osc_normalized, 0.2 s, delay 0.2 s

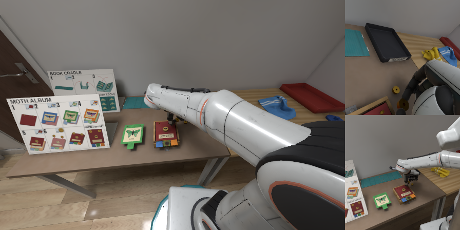R 488 158 80, 1 0 -100, 68 -73 1, 8, tips 25 47 154, 25 87 156, 9 64 90, -14 60 80, -31 59 72. Base. Camera 22 162 594, 71 4 -70, 6 -100 0

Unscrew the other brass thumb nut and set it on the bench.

[-0.028, -0.182, -0.011, -0.008, -0.005, 0.198, 1.00, 0.000, 0.000, 0.000, 0.000, 0.000, 0.000, 0.000, 0.000, 0.000, 0.000, 0.000, 0.000, 0.000, 0.000, 0.000, 0.000, 0.000, 0.000]
